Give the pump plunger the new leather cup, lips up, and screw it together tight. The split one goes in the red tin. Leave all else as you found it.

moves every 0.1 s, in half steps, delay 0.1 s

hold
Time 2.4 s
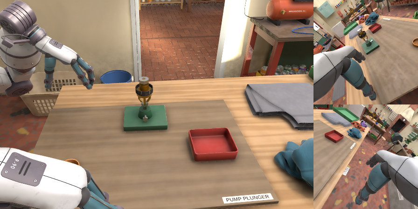C535 R464590299500600500600500501119t521486652i530630654m506630655e393582203 L423612440500600500400500498119t521514652i530370654m506370654e342640495

hold
Li501500500m501500500
Li503500500m502500500
Li503500500m503500500
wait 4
L502496500500502500500i501501501
L508476499500516500500t500497501i501506501m500504500e497458530
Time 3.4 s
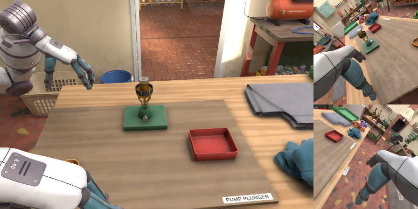C535 R464590299500600500600500501119t521486652i530630654m506630655e393582203 L423611440500600500400500499119t521514652i533370654m509370654e343640495

L520454496500530500500t500493501i500510501m500507500e495412559
L541440491500538500500t500490501i500511500m500510500e500372574
L561440487498538500500t500489500m500511500e511358565
L573446484498536500500t500490500i500505499m500511500e525374545
L577456485498532498500t500490500i500507500m500511500e550428512
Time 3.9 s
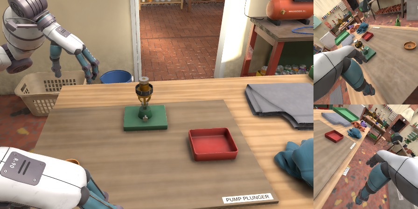C535 R464590299500600500600500501119t521486652i530630654m506630655e393582203 L434598437499600501404499527095t522500653i534385655m509384654e345611510

L579464483498532498500t500490500i500509500m500511500e578482481
L589466482498534498500t500489500i500511500m500511500
L600466478498538498500t500489500i500511500m500511500
L608468476498540498500t500489500i500511500m500510500
L608472474500542500500t500490500i500510500m500505500
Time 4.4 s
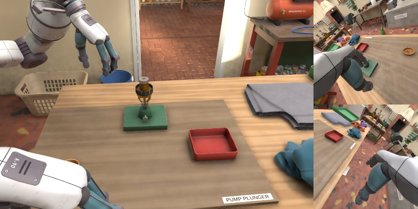C535 R464590299500600500600500501119t521486652i530630654m506630655e393582203 L457590433499600500417499556062t522484653i533401655m509402655e370609501

L608476476500540498500t500493500i500505500m500505500
L608482476500540498500t500498500i500503500m500504500
L606488478500540498500t500502500m501500500
L602494478502540498500t500494499i500505499m500503499
L581506483502540498500t500499500i500501500m500501500
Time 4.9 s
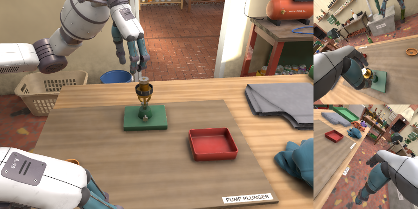C535 R464590299500600500600500501119t521486652i530630654m506630655e393582203 L484586427499600500442499582050t522478653i533408655m509406654e396605483

L555514486500546498500t500498500i500501500e544472465
L526514495500572498500i500498500e527440493
L508504501500598498500e528402501
L500498504500614500500e537382488
L500498502500614500500e543384471
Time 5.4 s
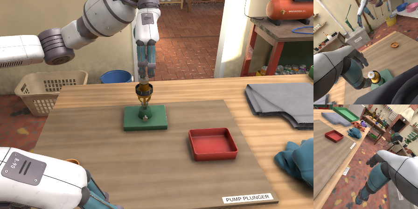C535 R464590299500600500600500501119t521486652i530630654m506630655e393582203 L491588425500600500507500600048t521476653i533408654m509407654e406587478

L500498500500592500500e537408468
L500500500500566502500e523422475
L498500500502550502500e514414484
L498500502502546500500e505400489
L498498500500546500500e502390484
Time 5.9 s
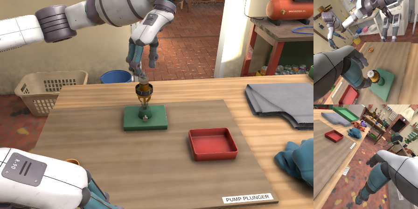C535 R464590299500600500600500501119t521486652i530630654m506630655e393582203 L491588425500600500563500577048t521476653i533408654m509407654e412564472

Re498498496 L500500500500546500500e503390473
L500500498500546500500e506390463
L500504500502546502500e504392451
L500500502502546500500e506396445
L498502502502544500500e503406441
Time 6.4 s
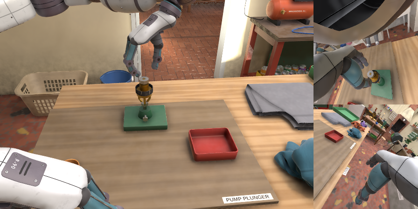C535 R464590299500600500600500501119t521486652i530630654m506630655e393581203 L491588424500600500589500546048t521476653i533408654m509407654e413537463

L498500502500532500500e503440457
hold
hold
hold
hold
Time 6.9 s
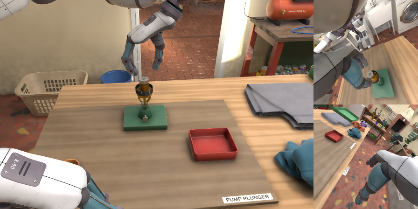C535 R464590299500600500600500501119t521486652i530630654m506630655e393582203 L491588425500600500595500533048t521476653i533408654m509407654e413530457

L494518499t500498500i500502500m500502500
L488534497t500497500i500501500e495524525
L488546501t500499500m500501500e499532526
L496542502t500499500m500501500
L500534500t500496500i500502500m500502500
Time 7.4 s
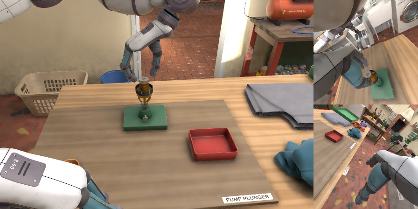C535 R464590299500600500600500501119t521486652i530630654m506630655e393582203 L489596425500600500595500533045t522474653i533409654m509409654e412534461

L500526498t499500500i500499500m500501500
L500514500t500501500i500501500
hold
hold
Lt500499500m500502500
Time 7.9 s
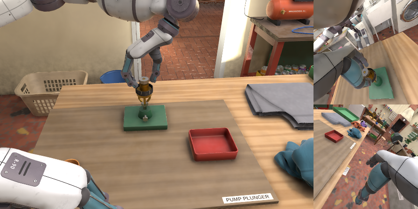C535 R464590299500600500600500501119t521486652i530630654m506630655e393582203 L489599425500600500594500533044t521474653i533410654m509410654e413536462

Lt500495500i500504500m500505500
Lt500492500i500507500m500508500
Lt500489500i500510500m500510500
Lt500489500i500511500m500511500
Lt500502500i500510500m500505500
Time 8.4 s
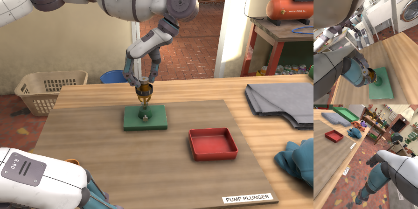C535 R464590299500600500600500501119t521486652i530630654m506630655e393582203 L489599425500600500594500533025t521466654i533420655m509421655e413536462

Li500504500m500500499
Lt500495499i500499500m500503499
Lt500489498i500500499m500504499
Li499502499m500505499
Li499503499
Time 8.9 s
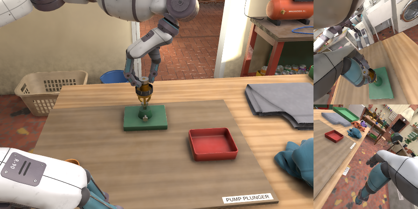C535 R464590299500600500600500501119t521486652i530630654m506630655e393582203 L489599425500600500594500533024t521466653i534423654m509421655e413536462

hold
Li500503499m500506498
Lt501491498
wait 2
Lt500495499i500501500m500503499
Lt499500500i499500500m499500500
L500496500t500501500i500499500m500499500
L502492500t500496499m500502499
Lt501492499i500502500m500504499
Lt501489498i499504499m500506498
Li499505499m499507498
hold
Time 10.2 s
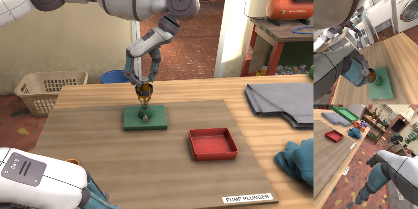C535 R464590299500600500600500501119t521486652i530630654m506630655e393582203 L490598425500600500595500533023t521465653i533423655m509421655e413536462

hold
Lt501483496i499508498m500510496
Lt502474492i498512496m500514494
L500498500500492500500t503470490i498514495m499516493
L500498502500480500500t503469490i498515495
L498498502500468500500t503473491i498513496m499515494e488496517
L498498500500462500500t504470490i498514496m499517493
L500498500500460500500t507467488i497515495m499519492
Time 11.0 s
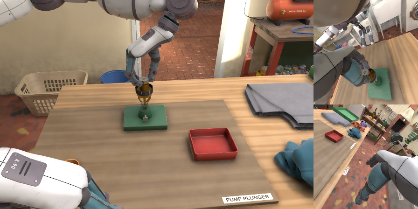C535 R464590299500600500600500501119t521486652i530630654m506630655e393582203 L489598425500600501587500550021t517464653i534425654m509421655e411536464

L500498500500460498500e480518538
L500498500500460498500t510466488i497513495
L500500500498458498500t511466488
L502498498498464500500e480516533
L502498500500474500500
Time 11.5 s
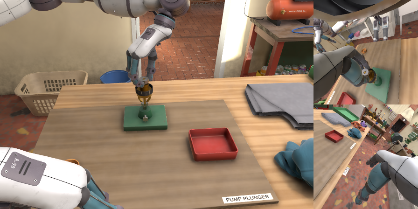C535 R464590299500600500600500501119t521486652i530630654m506630655e393582203 L489598425500600500566500575021t518464653i534425654m509421655e406540473

L502500500500482500500
L500498500500484498500t507467488i497516494
L500498500500486498500
L500500502500488500500
L500500500500482500500e486514520
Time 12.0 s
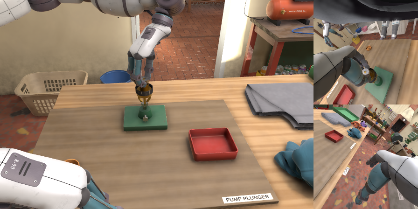C535 R464590299500600500600500501119t521486652i530630654m506630655e393582203 L490598425500600500555500583021t523464653i534423655m508423655e404541476

L500500500500472500500
L500500502500472498500t502469489i498516494m500515493e481522530
L500500502500484498500t502468489
Lt502467488i497517494m499516492
Lm499517492
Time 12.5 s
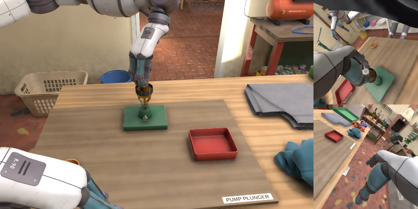C535 R464590299500600500600500501119t521486652i530630654m506630655e393582203 L490598425500600500541500591021t523464653i535424654m509423655e401544481

L500500502500500500500
L500500502500492500500t502469489i497515495m500515493
L500500502500456500500t501473491i498513495m500513494
L498500500500416500500t501476492i498512496m500512494e427490565
L498500502500394498500t500478493i498511496m499511495
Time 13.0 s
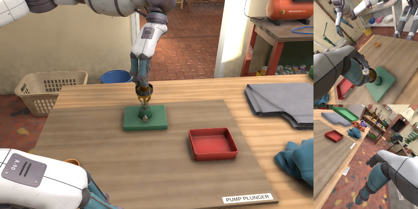C535 R464590299500600500600500501119t521486652i530630654m506630655e393582203 L490598425499600501513499599021t523464653i534423654m509422655e394544487

L496500502500394498500t500480494m499511496e409474565
L498502500500402498500t501481495i498510497
L498502500500410498500t501482495e430464536
L498502502500416496500
L498502502500424496500m500510496
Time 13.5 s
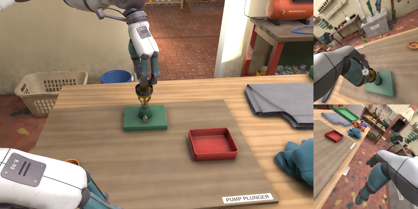C535 R464590299500600500600500501119t521486652i530630654m506630655e393581203 L490598424499600501436499577021t521464653i534423654m509422655e376536498

L498502502500430498500e469482512
L500502502500432500500t502483495e483502510
L500502502502430500500e495516509
L498502502502430500500i498509497e505522506
L498502502502428498500e516528500
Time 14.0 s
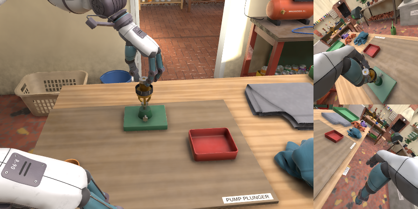C535 R464590299500600500600500501119t521486652i530630654m506630655e393582203 L490598424499600500404500526022t521464653i534423654m509422655e372536500

L498502502502424500500e531534492
L498502502504412500500e550542482
L500502502504402500500e565526466
L498502502504394500500
L498500502502388502500
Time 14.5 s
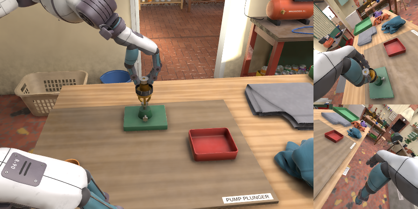C535 R464590299500600500600500501119t521486652i530630654m506630655e393582203 L490598424501600499413500451022t523464653i534423654m509422655e384542495

L498500502502386502500e585462416
L498500502504384502500e584460408
L498500502504384502500e580468406
L498500500504386504500t499482495e571464403
L498500502502386504500e557450403
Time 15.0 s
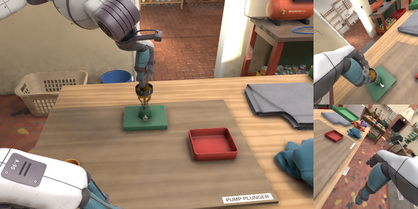C535 R464590299500600500600500501119t521486652i530630654m506630655e393582203 L490598425501600499494499400022t523465653i534423654m509423655e403534474

L498500502502386502500e547442402
L498498502502386500500e538454413
L498498500502394502500t499487497i499506499m500505498e532466424
L500500500500422502500t500496499i500502499m500502499e521472441
L500500500500454502500t501500500i500499500m500499500e506452443
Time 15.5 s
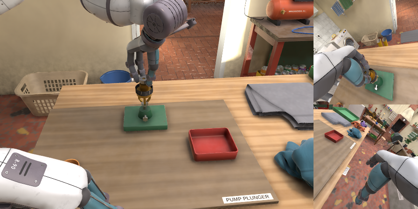C535 R464590299500600500600500501119t521486652i530630654m506630655e393582203 L490598425500600500575500434023t522466653i534424654m509423655e412523454

L498498502500480500500t501501500e497456460
Li500498500m500499500
Lt501500500
Lt500502500i500496500m500497500
Lt500505499i500493500m500492499
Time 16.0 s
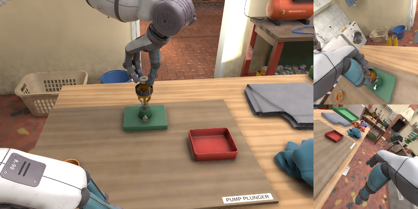C535 R464590299500600500600500501119t521486652i530630654m506630655e393582203 L490598425500600500580500441028t522469654i534421654m509421655e412518449

Lm500493499
Lt499502499i499496500m500495500
L500500500500510500500t499498500
L502502502500548500500i500499501
L502502502500590500500e472486537
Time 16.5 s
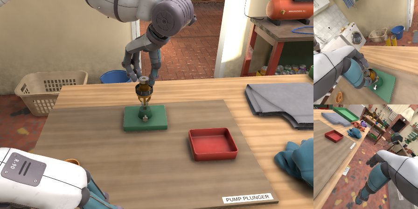C535 R464590299500600500600500501119t521486652i530630654m506630655e393582203 L490598425500600500573500431037t521471653i534414654m509414654e411517450

L498500500500612500500e461498567
L498498500500616500500e456526594
L500500500500616500500e450542606
L500502500498616498500e444556613
L500502498498616498500e439570616
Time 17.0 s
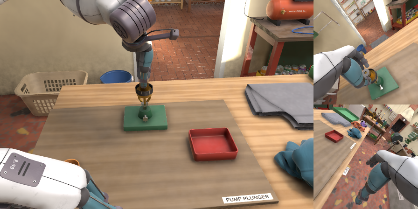C535 R464590299500600500600500501119t521486652i530630654m506630655e393582203 L490598425499600500483500402036t521471653i534414655m509414654e400523471

L498500500498618498500e431588619
L498500500498618498500
L498500502498614498500
L500498500498610498500
L498500500498604498500e431548564
